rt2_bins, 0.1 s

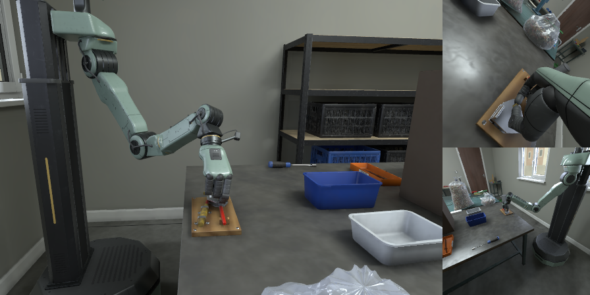R 479 -529 30, -6 8 -100, 2 -100 -8, 0, tips 22 44 128, 25 68 130, 8 53 76, -13 51 68. Base. Camera 316 -1266 361, 22 95 -22, 97 -22 1

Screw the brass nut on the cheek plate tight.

0 128 128 128 126 130 104 255 128 128 128 128 128 128 128 128 128 128 128 128 128 128 128
